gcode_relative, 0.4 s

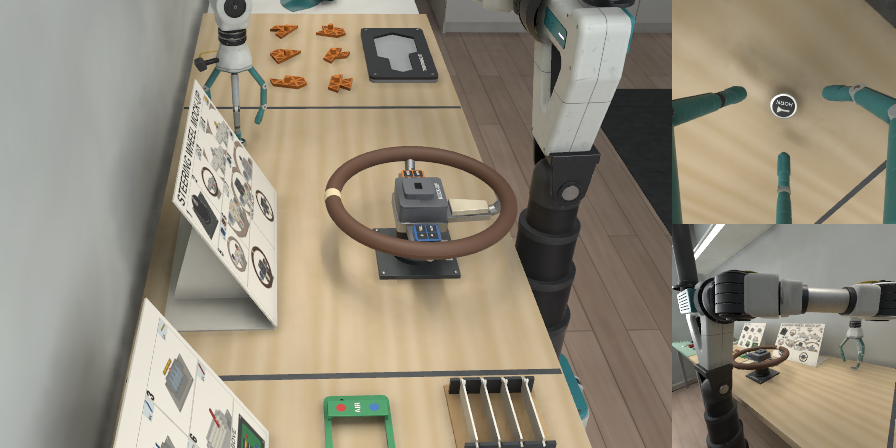R 633 -346 55, 0 0 -100, 4 -100 0, 91, tips 0 -51 200, 45 26 200, -46 26 200. Base. Camera 568 1324 957, -8 -81 -58, -100 8 2

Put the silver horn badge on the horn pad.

G91 G1 X-0.4 Y0.0 Z-26.8 A0.0 B0.0 C0.0 S55.3
M100 (thumb) 0.0 16.4 0.5
M100 (index) -13.9 -8.1 0.5
M100 (middle) 14.2 -8.1 0.0
